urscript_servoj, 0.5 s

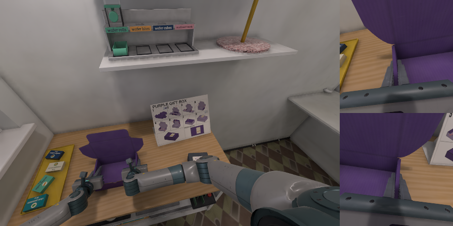R joints 37 7 -89 87 -13 -84 95, 590 45 25, 76 -8 -64, -10 -99 0, 9. L joints 26 47 -73 101 -22 -46 88, 612 274 26, 82 -8 -56, -11 -99 -2, 9. Torso joints 908. Base. Camera 133 -24 819, 71 -22 -67, -30 -96 0
servoj([0.6487, 0.1241, -1.5474, 1.5150, -0.2225, -1.4690, 1.6518]) # right
rq_move(237) # right
servoj([0.4485, 0.8290, -1.2704, 1.7584, -0.3853, -0.8037, 1.5375]) # left
rq_move(237) # left
set_torso([0.908])
set_base([0.000, 0.000, 0.0000])

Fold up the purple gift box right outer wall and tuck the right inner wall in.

servoj([0.6159, 0.0991, -1.6002, 1.4286, -0.4087, -1.4556, 1.7507]) # right
rq_move(243) # right
servoj([0.4287, 0.8233, -1.2589, 1.7375, -0.4440, -0.7859, 1.5644]) # left
rq_move(255) # left
set_base([0.000, 0.000, 0.0004])
